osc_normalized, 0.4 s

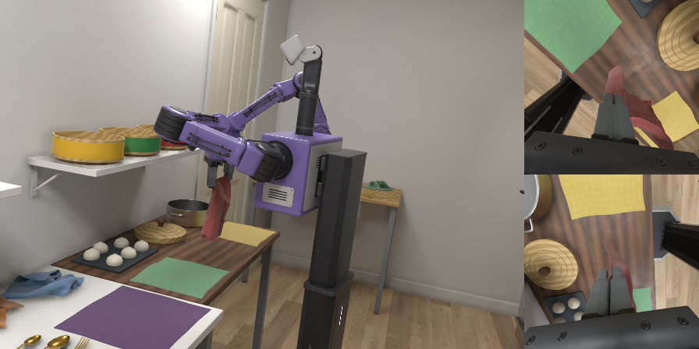R 381 -90 1087, 0 0 -100, -99 -17 0, 6. L 356 71 1087, 0 0 -100, 72 -69 0, 2. Base. Camera -567 1549 1457, 43 -88 -18, -88 -45 11

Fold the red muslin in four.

[0.021, -0.027, -0.001, 0.000, 0.000, 0.000, 0.88, 0.015, 0.023, 0.001, 0.000, 0.000, 0.431, 0.98, 0.000, 0.000, 0.000]
